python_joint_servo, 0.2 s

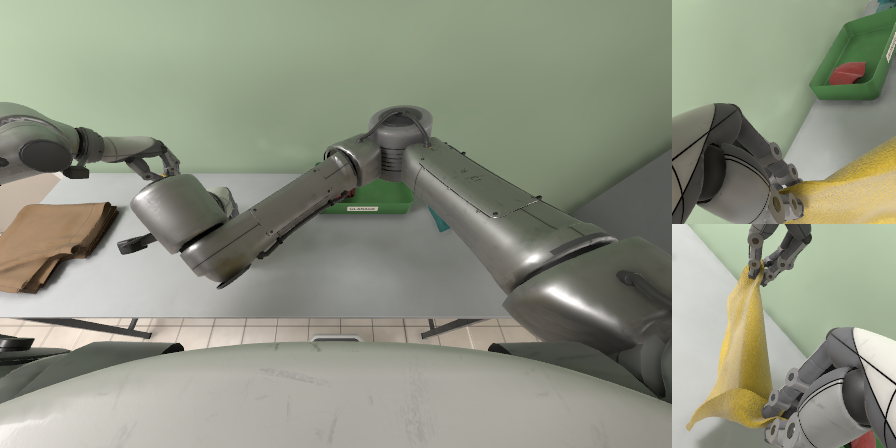R joints 84 0 -81 118 42 -103 109, 382 247 1065, 0 1 -100, 94 34 1, 0, tips 17 39 135, 27 54 136, 7 57 136, -11 51 132. L joints 10 94 -17 124 90 -41 -2, 530 426 1068, 5 -3 -100, -79 61 -6, 0, tips 17 -40 135, 26 -56 136, 7 -56 136, -12 -52 132. Torso joints 808. Base. Head 0 57. Camera 125 4 1493, 54 0 -84, 0 -100 0
right.servo_j([1.463, 0.004, -1.419, 2.061, 0.741, -1.803, 1.907])
right.gripper.move(0.000)
right.move_thumb(0.017, 0.039, 0.135)
right.move_index(0.027, 0.054, 0.136)
right.move_middle(0.007, 0.057, 0.136)
right.move_ring(-0.011, 0.051, 0.132)
left.servo_j([0.169, 1.639, -0.295, 2.162, 1.573, -0.716, -0.039])
left.gripper.move(0.000)
left.move_thumb(0.017, -0.040, 0.135)
left.move_index(0.026, -0.056, 0.136)
left.move_middle(0.007, -0.056, 0.136)
left.move_ring(-0.012, -0.052, 0.132)
torso.move(0.808)
base.move(0.000, 0.000, 0.000)
head.move(0.001, 0.999)

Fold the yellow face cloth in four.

right.servo_j([1.462, 0.005, -1.419, 2.065, 0.741, -1.806, 1.908])
right.move_thumb(0.020, 0.062, 0.126)
right.move_index(0.021, 0.041, 0.130)
right.move_middle(0.006, 0.049, 0.132)
left.servo_j([0.169, 1.639, -0.295, 2.162, 1.572, -0.717, -0.040])
left.move_thumb(0.019, -0.061, 0.127)
left.move_index(0.022, -0.044, 0.132)
left.move_middle(0.006, -0.050, 0.133)
left.move_ring(-0.012, -0.051, 0.132)
head.move(0.002, 0.998)
